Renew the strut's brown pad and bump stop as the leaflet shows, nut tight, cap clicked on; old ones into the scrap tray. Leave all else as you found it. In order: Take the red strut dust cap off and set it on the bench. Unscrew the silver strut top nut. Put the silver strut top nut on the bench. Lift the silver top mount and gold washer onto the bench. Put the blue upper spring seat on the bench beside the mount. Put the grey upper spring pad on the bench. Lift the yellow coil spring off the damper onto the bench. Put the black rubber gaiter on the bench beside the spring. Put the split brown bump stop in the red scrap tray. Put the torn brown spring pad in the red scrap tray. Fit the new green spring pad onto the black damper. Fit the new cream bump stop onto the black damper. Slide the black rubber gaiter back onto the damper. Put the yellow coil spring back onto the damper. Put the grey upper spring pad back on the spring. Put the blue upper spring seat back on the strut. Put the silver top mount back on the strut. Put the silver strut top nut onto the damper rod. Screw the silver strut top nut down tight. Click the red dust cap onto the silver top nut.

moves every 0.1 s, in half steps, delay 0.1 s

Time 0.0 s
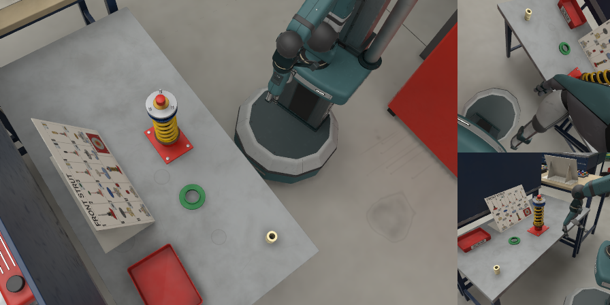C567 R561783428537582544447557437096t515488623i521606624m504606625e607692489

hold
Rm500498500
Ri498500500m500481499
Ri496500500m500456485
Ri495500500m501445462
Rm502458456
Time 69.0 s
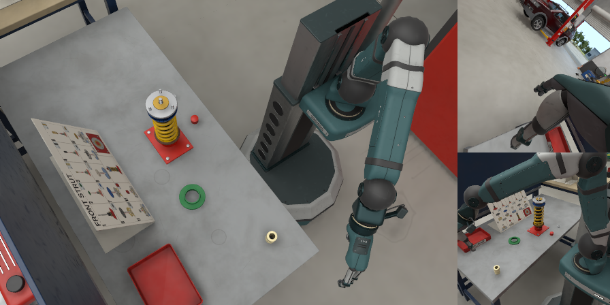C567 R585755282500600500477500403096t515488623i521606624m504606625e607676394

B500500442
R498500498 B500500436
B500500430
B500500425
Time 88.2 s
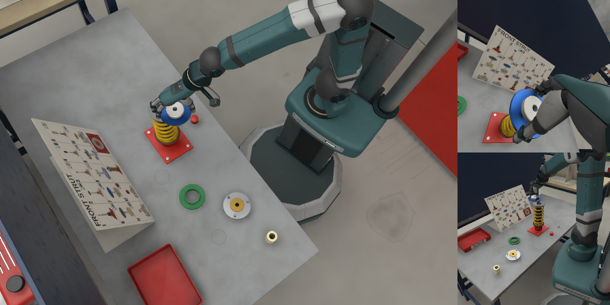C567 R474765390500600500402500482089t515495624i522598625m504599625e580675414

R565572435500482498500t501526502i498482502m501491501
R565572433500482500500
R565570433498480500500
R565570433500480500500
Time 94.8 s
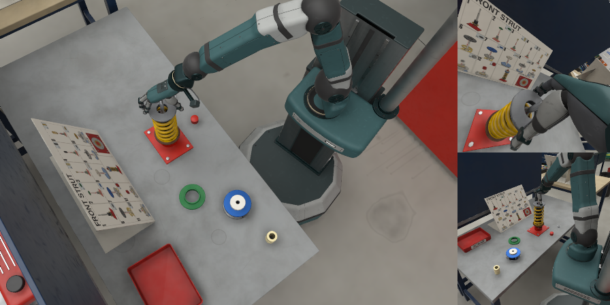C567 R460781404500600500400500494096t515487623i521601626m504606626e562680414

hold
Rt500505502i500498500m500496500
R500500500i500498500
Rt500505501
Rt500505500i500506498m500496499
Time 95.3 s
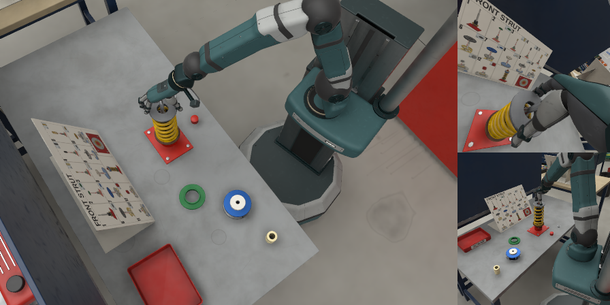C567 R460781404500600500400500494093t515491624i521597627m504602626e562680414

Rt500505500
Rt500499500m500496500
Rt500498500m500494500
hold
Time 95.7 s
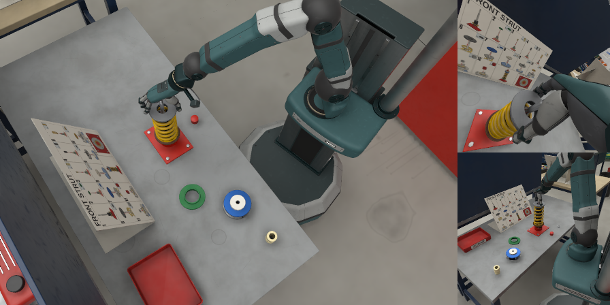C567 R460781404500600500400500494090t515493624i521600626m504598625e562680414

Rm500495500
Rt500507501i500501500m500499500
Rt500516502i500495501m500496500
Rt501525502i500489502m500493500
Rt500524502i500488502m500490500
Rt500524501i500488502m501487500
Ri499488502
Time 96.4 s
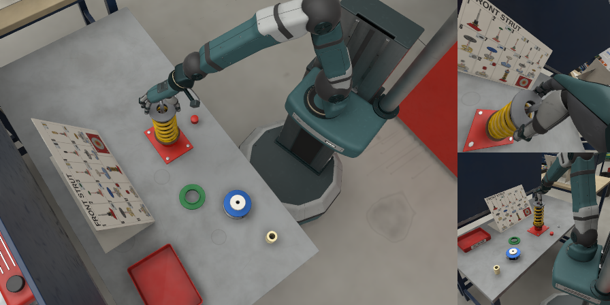C567 R460781404500600500400500494084t516498625i521597627m504596625e562680414

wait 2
R500484500
R500466500
R500436500
R500414500
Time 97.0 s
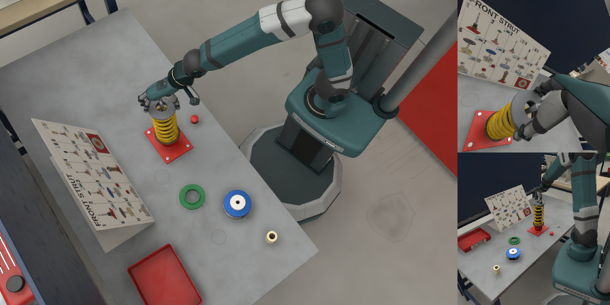C567 R460777404500600500400500494084t515498625i521597627m504596625e563679414

R500402500
R506410497
R515438491500498500500
R529468480500494498500
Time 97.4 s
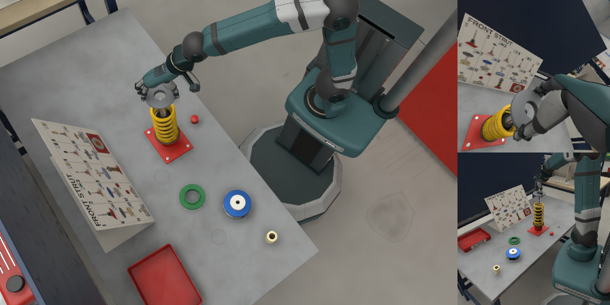C567 R461758404499600500400499494084t515498625i521597627m504596625e572676415

R552494466500490498500
R573512454500488500500
R582532450500486500500
R580550448500486500500
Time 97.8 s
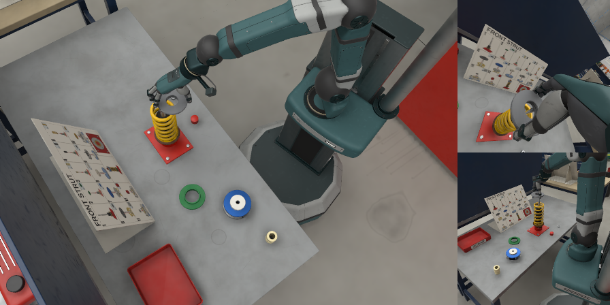C567 R472758396499600500401499487084t515498625i521597627m504596625e581674415

R572570450500486498500
R563582455500486498500
R554592463500488498500
R543596469500490500500
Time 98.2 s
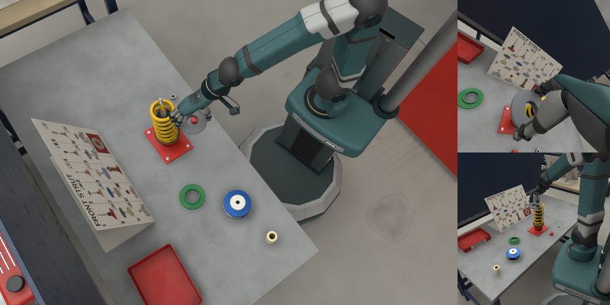C567 R486773388500600501403500477084t515498625i521597627m504596625e587674415

R536602475500492500500
R528606478498494500500
R523608481498496498500
R520608486500496498500
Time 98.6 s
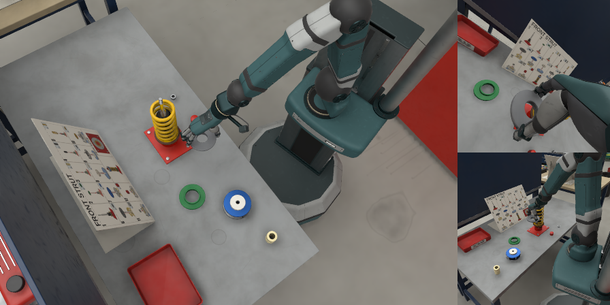C567 R493794383500600500404500472084t515498625i521597627m504596625e578675412

R514608489500496500500
R511610492
R507610495
R507608497500498500500
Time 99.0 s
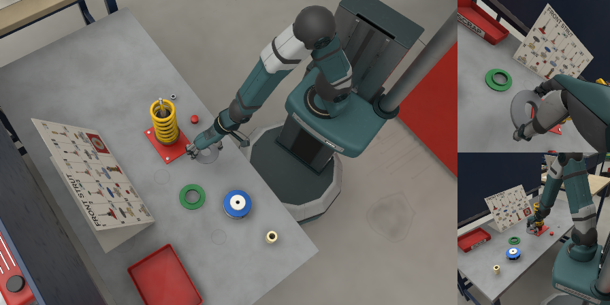C567 R496817381500600500405500470084t515498625i521597627m504596625e558682405

R504594499
R502578500
R500556500
R500538500
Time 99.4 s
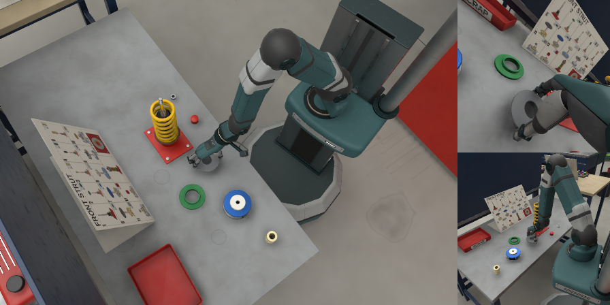C567 R496834381500600500405501469084t515498625i521597627m504596625e540695399

R500518500
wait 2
Rt499517501i499491502m501490500
Rt500506501i500497501m500497500
Rt500499500i500501500m500501500
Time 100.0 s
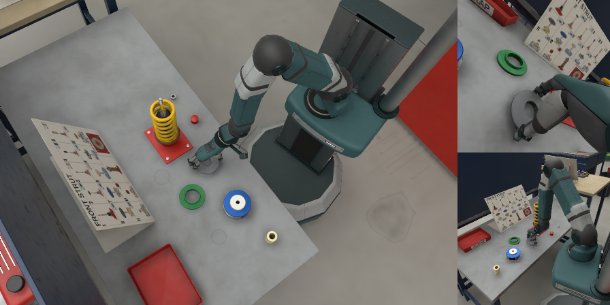C567 R496839381500600500405500469084t515498625i521598627m504596625e536699397

Rt500497500i500503499m500503500
Rt500496500m500505500
Rt500493499i500505499m500510500
Ri500507498m500508500
Ri500507498m500504500
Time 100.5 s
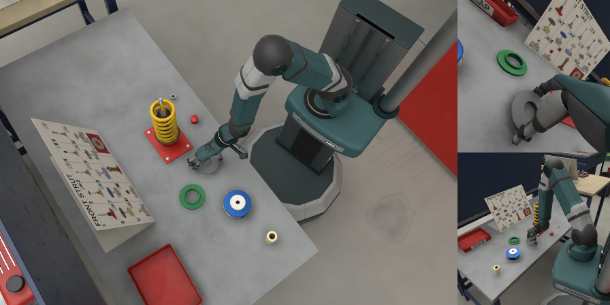C567 R497839381500600500405500469094t515492624i521600626m504602625e536699397

hold
Ri500501500
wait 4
R500498500
R500484500
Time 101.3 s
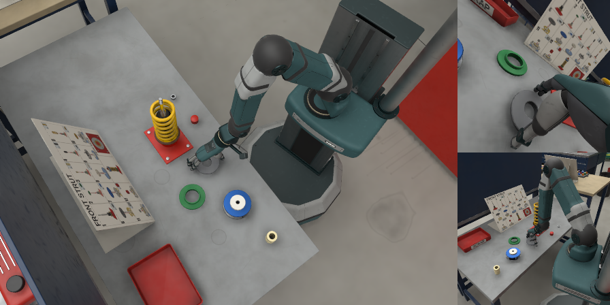C567 R497839381500600500405500469096t515488623i521606624m504606625e536699397

R500466500
R500436500
R498410500
R496394503500502500500
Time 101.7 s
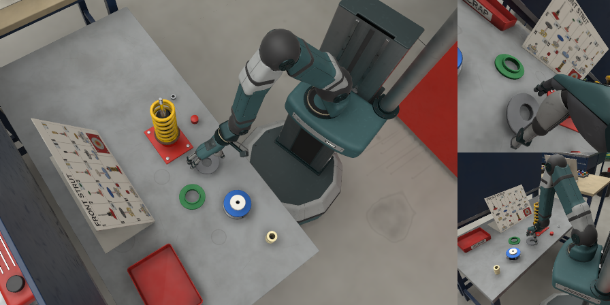C567 R496832381500600500405500469096t515488623i521606624m504606625e542694399

R495390505
R491388506500502500500
R487388509500502500500
R483390509500504500500
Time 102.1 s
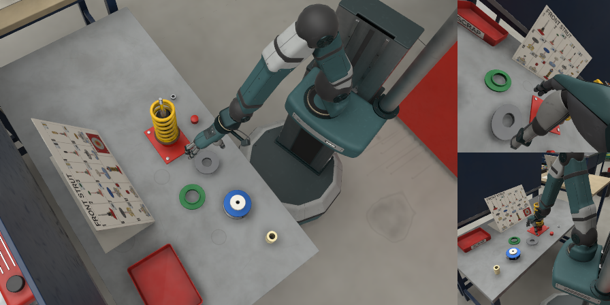C567 R495810381500600500405500470096t515488623i521606624m504606625e562680406

R480392512500504498500
R474392515500506498500
R467394521500508500500
R458400526500508500500
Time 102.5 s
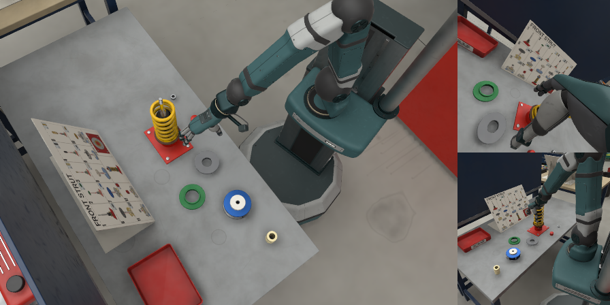C567 R491787384500600500404500473096t515488623i521606624m504606625e581674412

R451404532500510500500
R440414538500512500500
R431424544500514500500
R420444552502514500500
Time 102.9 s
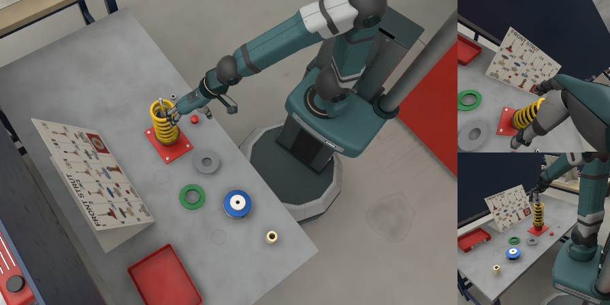C567 R482767390500600500402500481096t515488623i521606624m504606625e586674415

R415460557502514500500
R422480552500512500500
R437498543500510502500
R461528528500506502500
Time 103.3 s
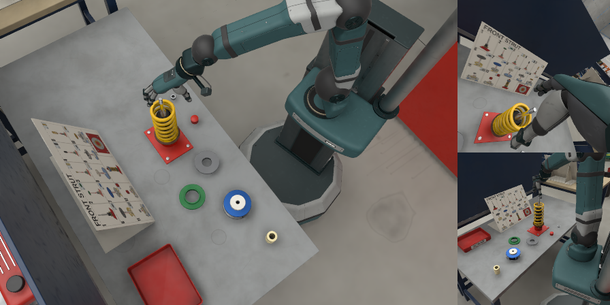C567 R466758400501600500400501490096t515488623i521606624m504606625e576675414

R477554519500504502500
R492580510
R497590505
R500578502
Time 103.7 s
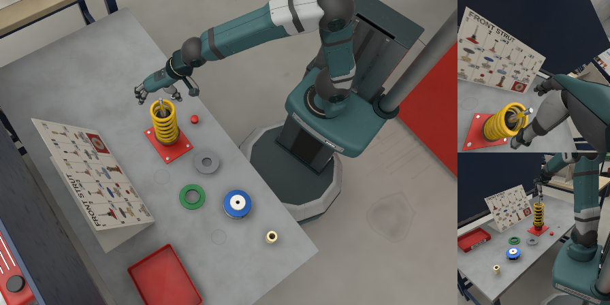C567 R460768404500600500400500493096t515488623i521606624m504606625e568677415

R500560500
R502544500
R500534500
R500518500
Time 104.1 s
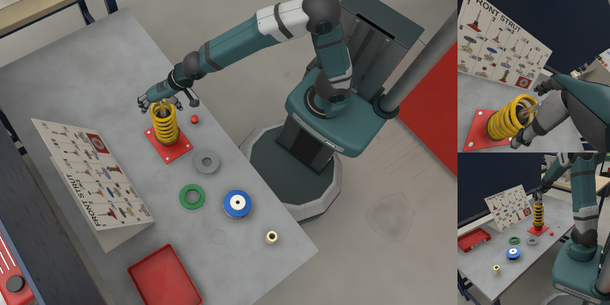C567 R460782404500600500400500493096t515488623i521606624m504606625e562680414

hold
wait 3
R500500500
Rt500514502i500488502m500492500
Rt500517502i500484502m500488500
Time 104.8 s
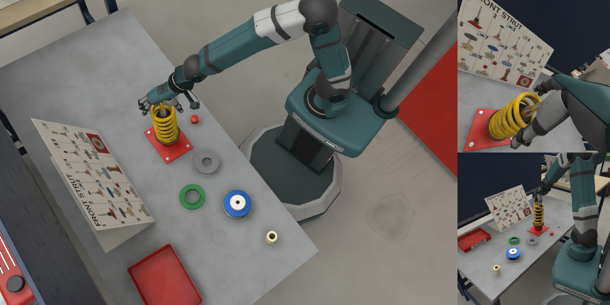C567 R460784404500600500400500493096t515488623i521606624m504606625e560680414

Rt500516501i500486501m500489500
Rt500511500i500491499m500488500
Rt500497500i500504500m500488500
Rt500513501i499494501m500498500
